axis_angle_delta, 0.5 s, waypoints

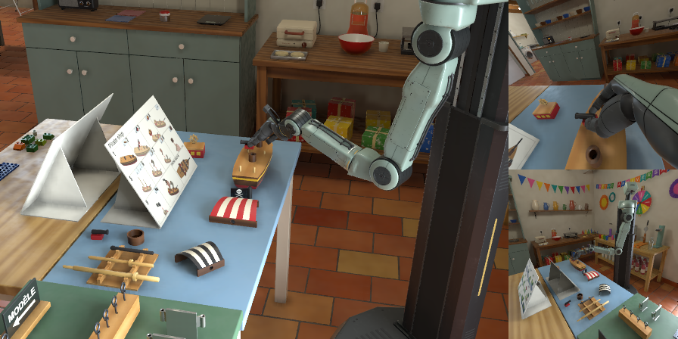R 286 -608 104, 54 -49 -69, -67 -74 0, 2, tips 20 42 148, 21 71 150, 8 54 76, -13 52 67. Base. Camera 1187 1075 963, -42 -78 -45, -88 47 1

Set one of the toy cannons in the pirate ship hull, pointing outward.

position: 0.3 -0.6 -0.7; rotation: -0.63 -0.62 -0.47 1.0; gripper: 0.0; thumb: 0.1 1.0 -0.3; index: 0.2 -1.0 -0.3; middle: 0.0 0.0 0.0; ring: 0.0 0.0 0.0
base: 0.0 0.0 0.0
